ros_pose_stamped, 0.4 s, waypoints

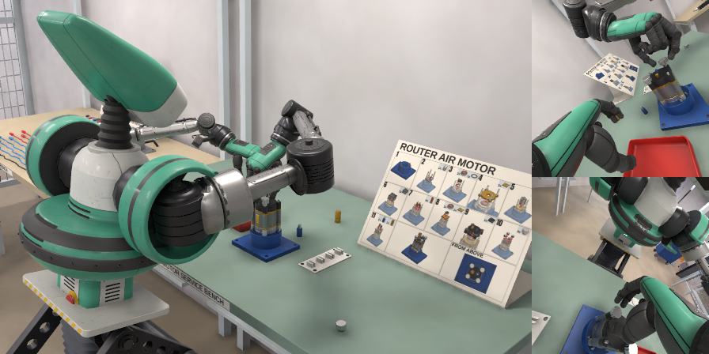R 450 -15 157, 0 -1 -100, -98 20 0, 28, tips 15 25 124, 24 69 125, 7 68 125, -10 40 66, -22 39 59. L 567 145 121, 15 -31 -94, -37 86 -34, 68, tips 15 -5 125, 24 -88 125, 6 -88 125, -10 -40 66, -22 -39 60. Base. Camera -512 -1039 722, 64 68 -34, 73 -68 1
right_pose: {position: {x: 0.4501, y: -0.0152, z: 0.1572}, orientation: {x: 0.633, y: -0.775, z: 0.004, w: 0.006}}
right_gripper: {position: 0.0285}
right_thumb: {thumb_x: 0.0146, thumb_y: 0.0251, thumb_z: 0.1240}
right_index: {index_x: 0.0236, index_y: 0.0686, index_z: 0.1250}
right_middle: {middle_x: 0.0066, middle_y: 0.0684, middle_z: 0.1253}
right_ring: {ring_x: -0.0098, ring_y: 0.0403, ring_z: 0.0662}
right_little: {little_x: -0.0215, little_y: 0.0388, little_z: 0.0595}
left_pose: {position: {x: 0.5671, y: 0.1445, z: 0.1213}, orientation: {x: -0.197, y: 0.965, z: -0.169, w: 0.042}}
left_gripper: {position: 0.0680}
left_thumb: {thumb_x: 0.0146, thumb_y: -0.0052, thumb_z: 0.1246}
left_index: {index_x: 0.0242, index_y: -0.0882, index_z: 0.1254}
left_middle: {middle_x: 0.0061, middle_y: -0.0882, middle_z: 0.1255}
left_ring: {ring_x: -0.0099, ring_y: -0.0401, ring_z: 0.0659}
left_little: {little_x: -0.0216, little_y: -0.0390, little_z: 0.0598}
base: {forward: 0.0000, left: 0.0000, turn_left: 0.000}

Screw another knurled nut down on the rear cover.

right_pose: {position: {x: 0.4501, y: -0.0139, z: 0.1558}, orientation: {x: 0.632, y: -0.775, z: 0.005, w: 0.006}}
right_gripper: {position: 0.0150}
right_thumb: {thumb_x: 0.0147, thumb_y: 0.0298, thumb_z: 0.1240}
right_index: {index_x: 0.0236, index_y: 0.0588, index_z: 0.1250}
right_middle: {middle_x: 0.0066, middle_y: 0.0635, middle_z: 0.1253}
right_ring: {ring_x: -0.0099, ring_y: 0.0398, ring_z: 0.0659}
right_little: {little_x: -0.0211, little_y: 0.0393, little_z: 0.0591}
left_pose: {position: {x: 0.5671, y: 0.1441, z: 0.1212}, orientation: {x: -0.197, y: 0.965, z: -0.169, w: 0.042}}
left_gripper: {position: 0.0682}
left_thumb: {thumb_x: 0.0147, thumb_y: -0.0044, thumb_z: 0.1246}
left_index: {index_x: 0.0242, index_y: -0.0883, index_z: 0.1254}
left_middle: {middle_x: 0.0061, middle_y: -0.0884, middle_z: 0.1255}
left_ring: {ring_x: -0.0099, ring_y: -0.0402, ring_z: 0.0660}
left_little: {little_x: -0.0214, little_y: -0.0390, little_z: 0.0598}
